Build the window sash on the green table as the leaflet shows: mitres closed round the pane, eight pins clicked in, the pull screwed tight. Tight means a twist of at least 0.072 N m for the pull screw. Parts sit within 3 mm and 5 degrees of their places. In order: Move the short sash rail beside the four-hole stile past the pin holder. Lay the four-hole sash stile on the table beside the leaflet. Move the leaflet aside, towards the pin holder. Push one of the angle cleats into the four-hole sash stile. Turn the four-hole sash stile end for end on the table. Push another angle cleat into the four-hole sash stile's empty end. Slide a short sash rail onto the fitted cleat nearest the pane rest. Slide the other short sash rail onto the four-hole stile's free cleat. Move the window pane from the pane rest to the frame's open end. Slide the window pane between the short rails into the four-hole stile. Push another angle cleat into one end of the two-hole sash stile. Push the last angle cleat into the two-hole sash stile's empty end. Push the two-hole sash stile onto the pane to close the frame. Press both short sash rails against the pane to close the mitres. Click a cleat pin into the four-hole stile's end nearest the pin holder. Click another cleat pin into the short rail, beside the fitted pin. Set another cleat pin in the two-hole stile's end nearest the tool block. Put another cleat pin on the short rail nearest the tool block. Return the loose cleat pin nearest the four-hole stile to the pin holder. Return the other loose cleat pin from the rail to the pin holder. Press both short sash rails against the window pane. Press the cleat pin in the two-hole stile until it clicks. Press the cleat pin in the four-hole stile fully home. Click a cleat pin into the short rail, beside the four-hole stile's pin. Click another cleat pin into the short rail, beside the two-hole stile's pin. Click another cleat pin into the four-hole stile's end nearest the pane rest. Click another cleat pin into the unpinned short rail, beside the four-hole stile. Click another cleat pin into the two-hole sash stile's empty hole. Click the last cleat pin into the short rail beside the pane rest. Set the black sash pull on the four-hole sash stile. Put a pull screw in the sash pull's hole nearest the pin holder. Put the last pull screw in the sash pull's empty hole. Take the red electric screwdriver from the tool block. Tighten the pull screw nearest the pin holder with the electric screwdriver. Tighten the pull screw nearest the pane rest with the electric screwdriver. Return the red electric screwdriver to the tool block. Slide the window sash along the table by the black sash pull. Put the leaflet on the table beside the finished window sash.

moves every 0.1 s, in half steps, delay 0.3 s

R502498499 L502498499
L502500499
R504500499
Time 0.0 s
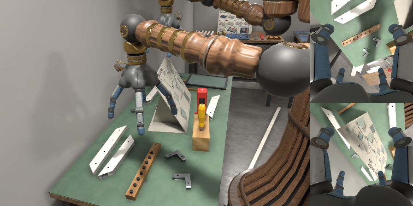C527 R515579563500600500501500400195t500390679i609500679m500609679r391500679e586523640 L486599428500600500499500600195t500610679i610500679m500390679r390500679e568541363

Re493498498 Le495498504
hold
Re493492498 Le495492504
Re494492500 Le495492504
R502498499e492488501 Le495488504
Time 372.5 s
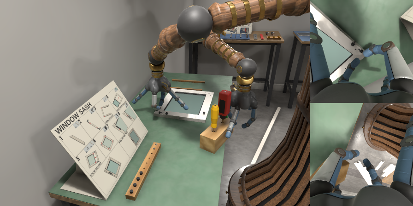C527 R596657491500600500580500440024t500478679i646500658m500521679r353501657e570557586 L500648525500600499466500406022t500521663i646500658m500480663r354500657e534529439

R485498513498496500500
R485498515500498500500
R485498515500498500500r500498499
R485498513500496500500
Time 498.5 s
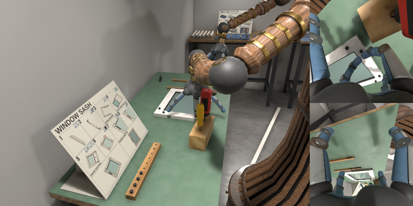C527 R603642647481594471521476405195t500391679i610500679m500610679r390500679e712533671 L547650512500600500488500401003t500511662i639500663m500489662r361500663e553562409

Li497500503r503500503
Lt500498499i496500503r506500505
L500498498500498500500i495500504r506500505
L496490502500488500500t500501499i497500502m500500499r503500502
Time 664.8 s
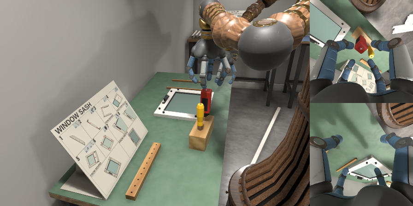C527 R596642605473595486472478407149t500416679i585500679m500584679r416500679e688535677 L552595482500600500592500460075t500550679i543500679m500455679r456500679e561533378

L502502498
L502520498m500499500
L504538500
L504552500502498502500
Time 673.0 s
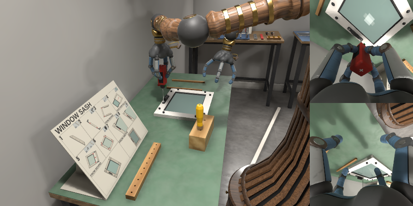C527 R596642605473595486472478407149t500416679i585500679m500584679r416500679e688535677 L506614556502600499592498461035t500526678i527500678m500472678r473500678e535538457

L504514496
hold
L504514496
L502516496
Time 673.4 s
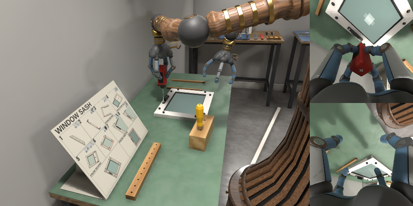C527 R596642605473595486472478407149t500416679i585500679m500584679r416500679e688535677 L506614556502600499592498461035t500526678i527500678m500472678r473500677e535538457

hold
Lt500473483i459500472m500540473
L504514496
hold
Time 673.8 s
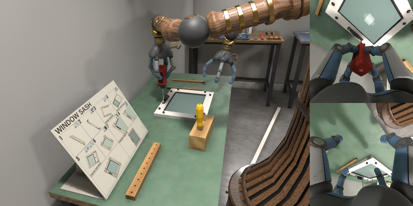C527 R596642605473595486472478407149t500416679i585500679m500584679r416500679e688535677 L506614556502600499592498461035t500526678i527500678m500472678r473500677e535538457

hold
hold
hold
hold
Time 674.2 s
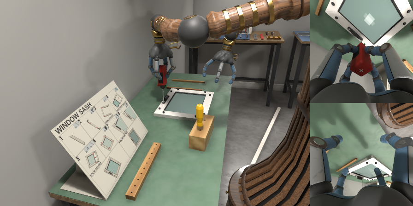C527 R596642605473595486472478407149t500416679i585500679m500584679r416500679e688535677 L506614556502600499592498461035t500526678i527500678m500472678r473500677e535538457

hold
hold
hold
hold
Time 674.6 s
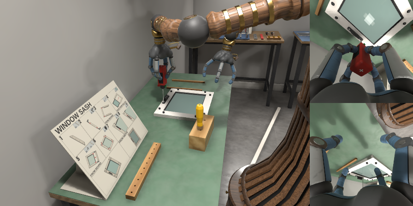C527 R596642605473595486472478407149t500416679i585500679m500584679r416500679e688535677 L506614556502600499592498461035t500526678i527500678m500472678r473500677e535538457

hold
hold
hold
hold
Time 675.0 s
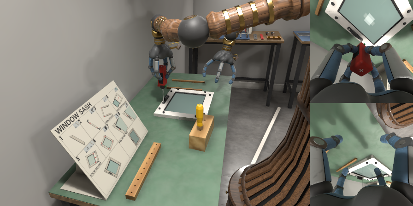C527 R596642605473595486472478407149t500416679i585500679m500584679r416500679e688535677 L506615556502600499592498461035t500526678i527500678m500472678r473500677e535539457

hold
hold
Li460502473m502540473r539499474
hold
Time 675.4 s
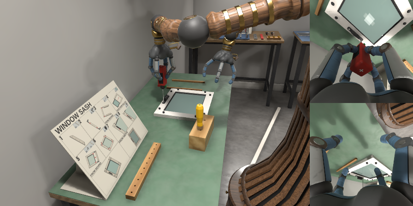C527 R596642605473595486472478407149t500416679i585500679m500584679r416500679e688535677 L506615556502600499592498461035t500526678i527500678m500472678r473500677e535539457

hold
Li461504474m506540473r540496474
L502508496500502500500i463506475m509540473
Li464509476m512540473r541492473
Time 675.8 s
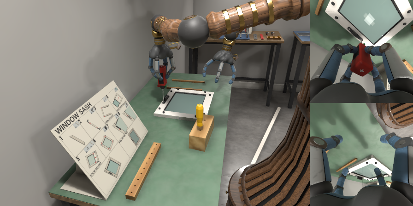C527 R596642605473595486472478407149t500416679i585500679m500584679r416500679e688535677 L506615557502600499592498462035t500526678i526498678m496472678r472502678e535539457

L504508494
Lt499473484i465511476m514540473r542490473
hold
Lt499473484i464512476m515540473r542489473
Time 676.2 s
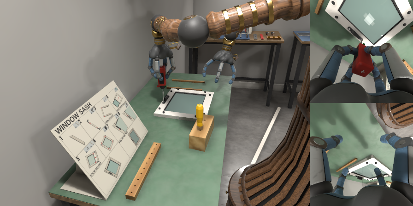C527 R596642605473595486472478407149t500416679i585500679m500584679r416500679e688535677 L506615557502600499593498463034t500526677i524495677m492472678r470504678e535539457

hold
Lt499473484i464513476m516540472r542488472
Lt499473484m517540472
Lt498473484i464514476r542487472
Lt498473484
Lt498473484i464515476m518540473r542486472
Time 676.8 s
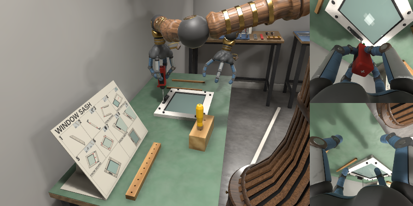C527 R596642605473595486472478407149t500416679i585500679m500584679r416500679e688535677 L506615556502600499593498464034t500526677i524496677m493472678r470503678e535539457

Lt498473484m518540472
L504506496500506500500t498473484i464516476
L504502498500504500500t498473484i464516475m518540472r542485471e498494506
L504500498500494500500t498473484m518540472
L504498498500482500500t498473483m518540472
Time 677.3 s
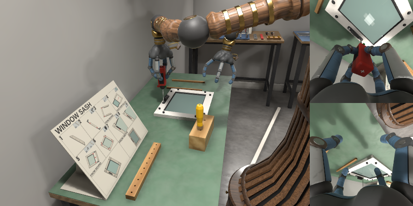C527 R596642605473595486472478407149t500416679i585500679m500584679r416500679e688535677 L506615556502600499593498464035t500526678i524497678m494472678r470503678e535539457

L504498496500482500500t498473483m515540472
L504498496500488500500t498473483i460511473m511540472r539489472
L504494496500496500500t498473483m508540472r538491473
L504490498t498473484i459508473m506540473r537492474
